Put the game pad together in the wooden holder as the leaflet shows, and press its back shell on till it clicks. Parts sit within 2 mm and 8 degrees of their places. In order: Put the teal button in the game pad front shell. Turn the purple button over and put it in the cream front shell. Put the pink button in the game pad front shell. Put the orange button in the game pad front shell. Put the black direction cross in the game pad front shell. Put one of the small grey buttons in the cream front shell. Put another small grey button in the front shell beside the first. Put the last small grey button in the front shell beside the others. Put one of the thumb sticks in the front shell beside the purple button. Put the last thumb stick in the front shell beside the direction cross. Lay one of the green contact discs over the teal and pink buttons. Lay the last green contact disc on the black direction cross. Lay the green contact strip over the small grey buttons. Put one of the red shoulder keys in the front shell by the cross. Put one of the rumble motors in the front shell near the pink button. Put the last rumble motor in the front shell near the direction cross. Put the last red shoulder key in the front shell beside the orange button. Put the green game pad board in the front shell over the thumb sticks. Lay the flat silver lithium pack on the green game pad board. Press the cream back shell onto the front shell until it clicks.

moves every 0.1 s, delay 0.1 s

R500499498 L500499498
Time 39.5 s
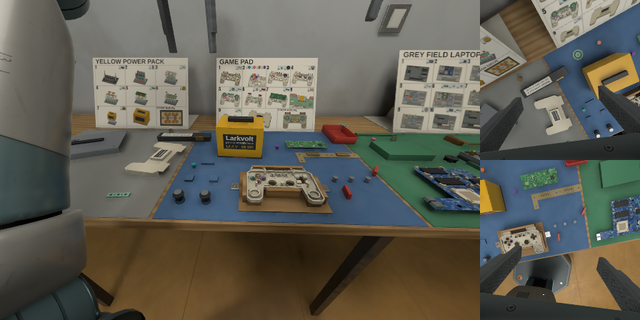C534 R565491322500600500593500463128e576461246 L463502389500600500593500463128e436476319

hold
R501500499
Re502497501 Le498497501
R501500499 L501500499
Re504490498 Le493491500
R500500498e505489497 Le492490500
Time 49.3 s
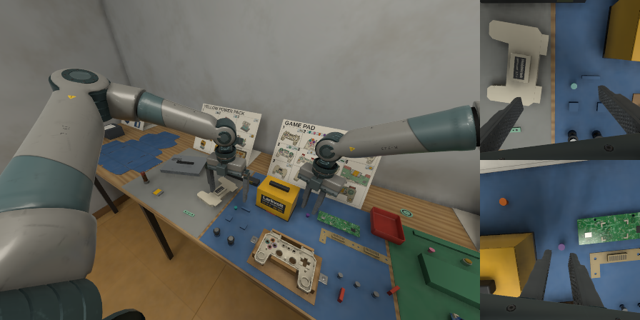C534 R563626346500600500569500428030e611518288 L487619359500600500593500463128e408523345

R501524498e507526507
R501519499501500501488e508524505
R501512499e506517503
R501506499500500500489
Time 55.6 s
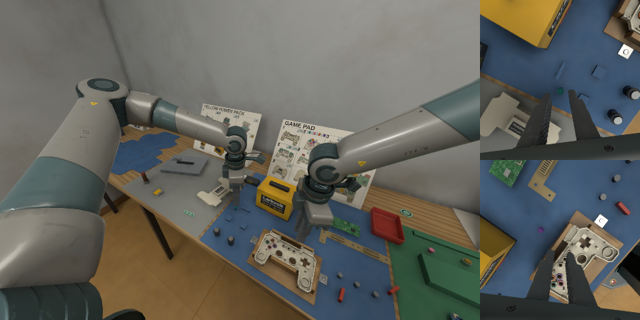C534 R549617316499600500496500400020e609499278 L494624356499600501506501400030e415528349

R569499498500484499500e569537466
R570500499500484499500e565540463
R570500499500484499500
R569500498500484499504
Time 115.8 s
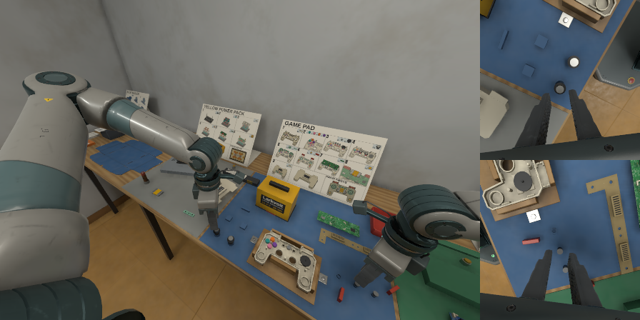C534 R579624291500600500583500556028e651535251 L477620329500600500507500400032e399524342

R500504499
R500509499
R501518498
R501523498
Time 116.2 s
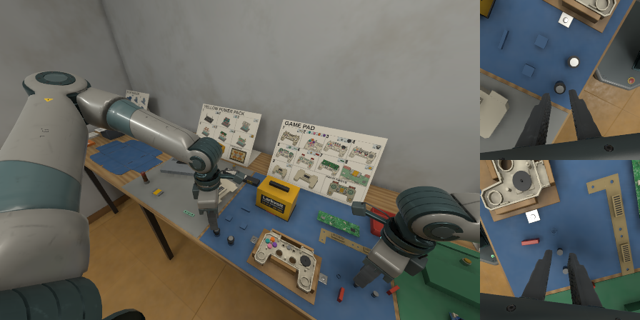C534 R579627291500600500583500556028e651537252 L477620329500600500507500400032e399524342

R500523498
R500519499500500500488
R500512499
R500507499
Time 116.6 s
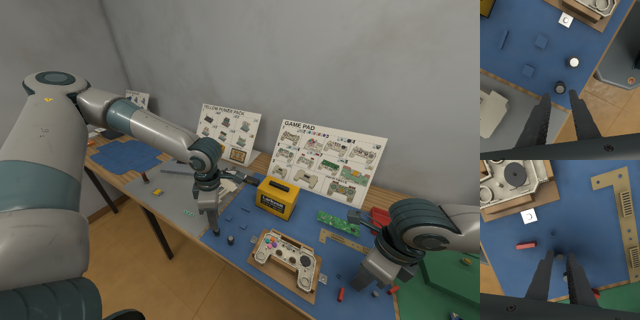C534 R580634291500600500583500556016e651542253 L477620329500600500507500400032e398524342

hold
hold
hold
R500499499500500500494
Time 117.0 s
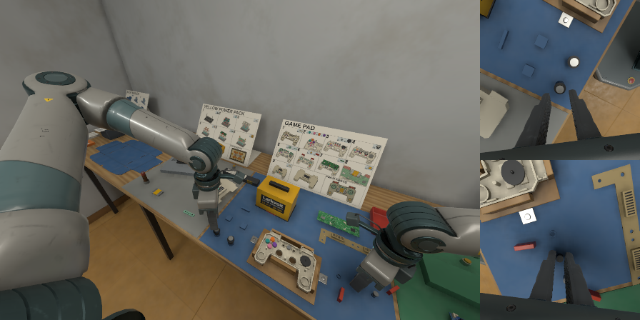C534 R580635291500600500583500556016e651542253 L477620329500600500507500400032e398524342

hold
hold
hold
R499496499
R499489499
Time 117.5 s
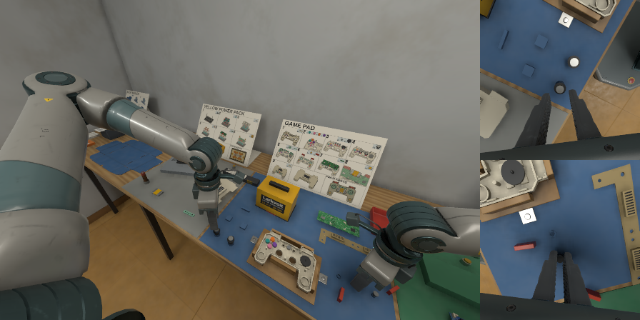C534 R580635291500600500583500556011e651542253 L477620329500600500507500400032e398524342

R495477501e498484500
R488464505e492475506
R475460513e483471521
R460465521e471472539
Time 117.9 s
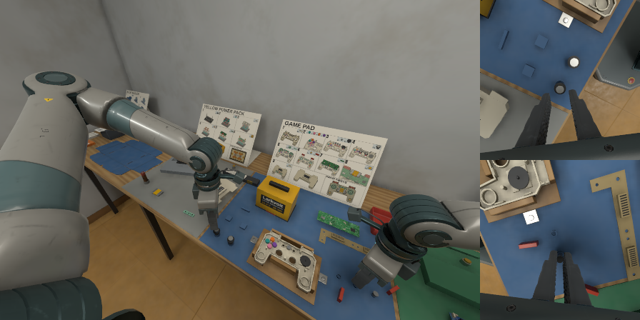C534 R576625293500600500583500556011e649535255 L477620329500600500507500400032e398524342

R447477528e461478554
R440488532e453485561
R437495533e449492561
R437499532e447496557
